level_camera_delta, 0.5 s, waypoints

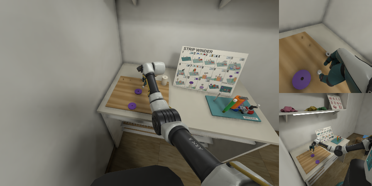R 37 538 622, -20 98 -3, -14 0 99, 16, tips 14 25 124, 15 69 126, 7 44 74, -10 40 66, -21 39 60. Base. Head -8 43. Camera 598, 0 72 69, 100 -1 0

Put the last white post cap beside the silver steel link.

R498535498500500500499t500500500i500500500m500500500r500500500l500500499
